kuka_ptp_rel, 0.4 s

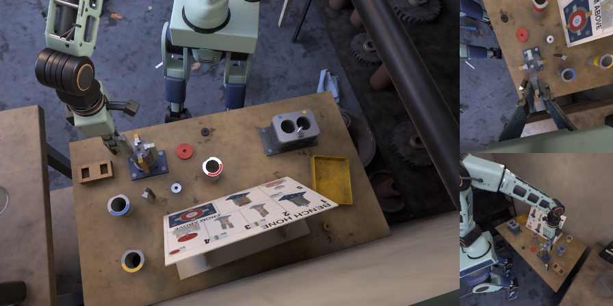R joints 43 25 26 101 -13 56 -121, 477 -188 1044, 1 0 -100, 95 32 1, 11. Torso joints 403. Base. Camera 755 72 1765, -35 4 -94, -7 100 7

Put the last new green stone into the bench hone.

PTP_REL {A1 -0.30, A2 0.97, A3 -0.35, A4 0.71, A5 -0.55, A6 -1.59, A7 0.43}
GRIP(0.0)
